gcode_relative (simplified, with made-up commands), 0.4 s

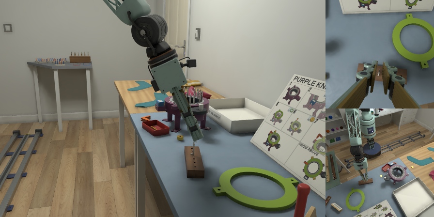R 1019 -434 867, 42 -13 -90, -28 -96 0, 14. Camera 707 -1201 1177, 25 93 -28, 97 -25 2

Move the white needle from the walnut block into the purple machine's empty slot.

G91 G1 X-0.9 Y-0.3 Z-11.8
